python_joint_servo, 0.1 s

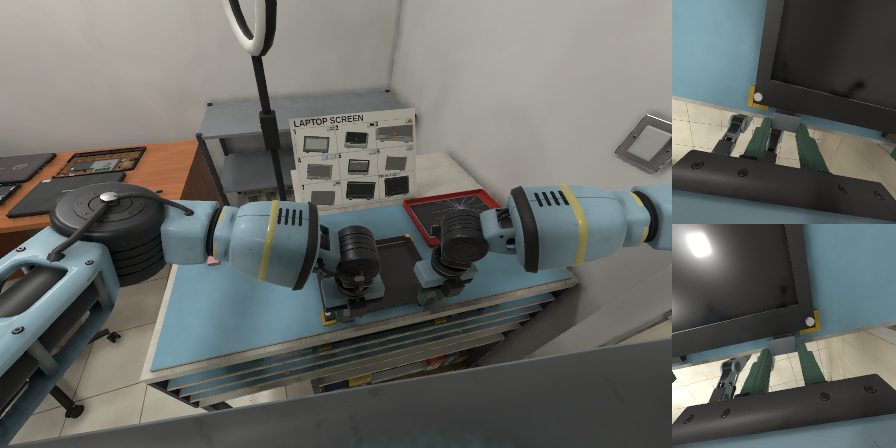R joints 105 54 -123 119 78 -64 62, 364 -268 59, 1 0 -100, 8 -100 0, 35. L joints 95 -2 -108 91 -95 72 -81, 349 -77 60, 0 1 -100, 8 -100 -1, 35. Torso joints 510. Base. Head -8 45. Camera 103 -11 588, 70 -10 -71, -14 -99 0
right.servo_j([1.835, 0.947, -2.142, 2.080, 1.363, -1.115, 1.083])
right.gripper.move(0.035)
left.servo_j([1.656, -0.028, -1.893, 1.595, -1.666, 1.261, -1.411])
left.gripper.move(0.035)
torso.move(0.510)
base.move(0.000, 0.000, 0.000)
head.move(-0.140, 0.784)

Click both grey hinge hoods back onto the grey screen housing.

right.servo_j([1.793, 0.923, -2.149, 2.048, 1.338, -1.094, 1.090])
right.gripper.move(0.025)
left.servo_j([1.625, -0.036, -1.916, 1.568, -1.692, 1.239, -1.416])
left.gripper.move(0.025)
head.move(-0.143, 0.785)
